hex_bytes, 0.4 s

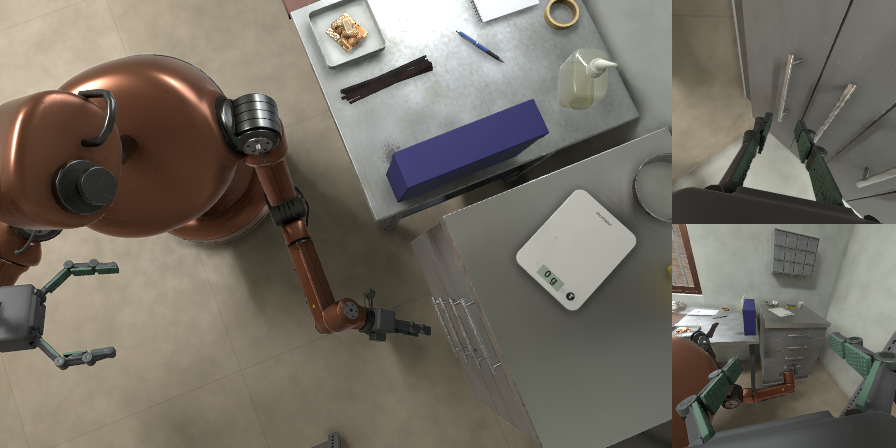R -370 863 -24, 97 21 10, 17 -36 -92, 138. L 239 1482 -107, 83 53 -20, 55 -82 13, 40. Camera 1901, 0 99 14, 100 0 0

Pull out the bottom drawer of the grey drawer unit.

8008008008008008000008F57ACAC37CB93373DB56
